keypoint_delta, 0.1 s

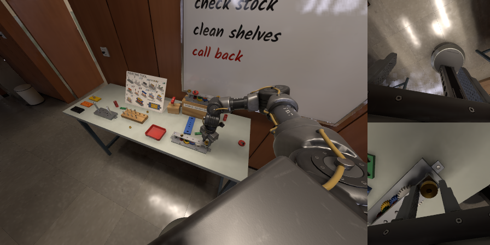R 151 667 466, 0 100 0, 61 0 -79, 37. L -574 273 86, 0 100 0, 88 0 47, 110. Base. Head -28 46. Camera 747, 0 72 70, 100 0 0

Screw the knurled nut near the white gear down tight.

R500499500482501477517501522 L500500500 B500500500
